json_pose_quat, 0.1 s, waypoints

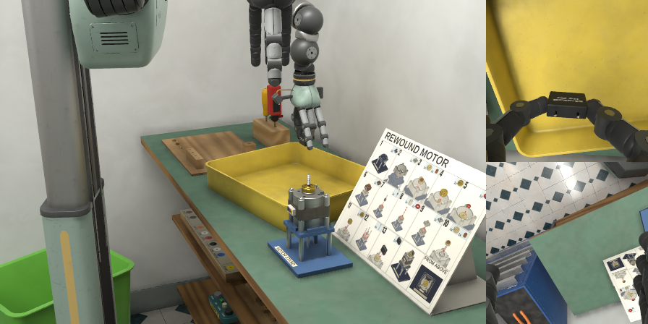R 362 -560 1348, 0 0 -100, 0 100 0, 126, tips 0 -75 145, 23 74 147, 0 74 147, -23 74 147. L 480 198 1008, 0 1 -100, -35 94 1, 30, tips 0 25 144, 23 -83 143, 0 -23 146, -23 -83 143. Base. Camera 321 -1525 1528, -1 95 -32, 100 0 -3
{"right": {"position": [0.362, -0.560, 1.348], "rotation": [0.001, 0.000, -1.000, -0.001], "gripper": 0.126, "thumb": [0.000, -0.075, 0.145], "index": [0.023, 0.074, 0.147], "middle": [0.000, 0.074, 0.147], "ring": [-0.023, 0.074, 0.147]}, "left": {"position": [0.480, 0.198, 1.008], "rotation": [0.000, 0.179, -0.984, -0.003], "gripper": 0.030, "thumb": [0.000, 0.025, 0.144], "index": [0.023, -0.083, 0.143], "middle": [0.000, -0.023, 0.146], "ring": [-0.023, -0.083, 0.143]}, "base": [0.000, 0.000, 0.000]}

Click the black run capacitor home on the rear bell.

{"right": {"position": [0.362, -0.559, 1.349]}, "left": {"position": [0.491, 0.135, 1.013], "rotation": [0.000, 0.188, -0.982, -0.001], "gripper": 0.016, "thumb": [0.000, -0.001, 0.133], "index": [0.023, -0.082, 0.144], "middle": [0.000, 0.015, 0.127], "ring": [-0.023, -0.082, 0.144]}}
